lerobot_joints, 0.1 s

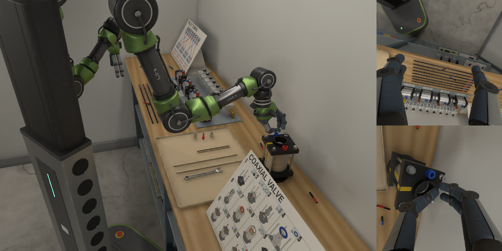R joints 32 11 99 -13 -109 -18, 525 -524 1082, 54 -35 -77, 79 -12 61, 0, tips 0 -9 146, 12 9 147, -12 8 146. L joints 7 -6 130 -34 -99 -135, 414 320 1136, 0 0 -100, 42 91 0, 126, tips 0 75 145, 12 -74 147, -12 -74 147. Torso joints 830. Base. Camera -518 -900 1780, 65 52 -55, 63 -78 1
{"right_j1.pos": 31.6, "right_j2.pos": 11.3, "right_j3.pos": 99.4, "right_j4.pos": -13.0, "right_j5.pos": -108.8, "right_j6.pos": -17.8, "right_grip.pos": 0, "right_thumb_x.pos": 0.0, "right_thumb_y.pos": -9.0, "right_thumb_z.pos": 145.6, "right_index_x.pos": 11.5, "right_index_y.pos": 8.7, "right_index_z.pos": 147.1, "right_middle_x.pos": -11.5, "right_middle_y.pos": 8.1, "right_middle_z.pos": 146.5, "left_j1.pos": 6.7, "left_j2.pos": -5.6, "left_j3.pos": 130.5, "left_j4.pos": -33.6, "left_j5.pos": -99.1, "left_j6.pos": -134.9, "left_grip.pos": 100, "left_thumb_x.pos": 0.0, "left_thumb_y.pos": 75.2, "left_thumb_z.pos": 145.4, "left_index_x.pos": 11.5, "left_index_y.pos": -74.1, "left_index_z.pos": 146.5, "left_middle_x.pos": -11.5, "left_middle_y.pos": -74.1, "left_middle_z.pos": 146.5, "t1.pos": 829.6, "forward.pos": 0.0, "left.pos": 0.0, "turn_left.pos": 0.0}

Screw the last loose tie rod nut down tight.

{"right_j1.pos": 28.8, "right_j2.pos": 15.4, "right_j3.pos": 94.1, "right_j4.pos": -29.4, "right_j5.pos": -108.7, "right_j6.pos": -43.6, "right_grip.pos": 0, "right_thumb_x.pos": 0.0, "right_thumb_y.pos": -8.8, "right_thumb_z.pos": 145.5, "right_index_x.pos": 11.5, "right_index_y.pos": 9.0, "right_index_z.pos": 147.6, "right_middle_x.pos": -11.5, "right_middle_y.pos": 7.9, "right_middle_z.pos": 147.0, "left_j1.pos": 6.7, "left_j2.pos": -5.6, "left_j3.pos": 130.5, "left_j4.pos": -33.6, "left_j5.pos": -99.2, "left_j6.pos": -134.9, "left_grip.pos": 100, "left_thumb_x.pos": 0.0, "left_thumb_y.pos": 75.2, "left_thumb_z.pos": 145.4, "left_index_x.pos": 11.5, "left_index_y.pos": -74.1, "left_index_z.pos": 146.5, "left_middle_x.pos": -11.5, "left_middle_y.pos": -74.1, "left_middle_z.pos": 146.5, "t1.pos": 829.6, "forward.pos": -0.1, "left.pos": -0.1, "turn_left.pos": 0.0}
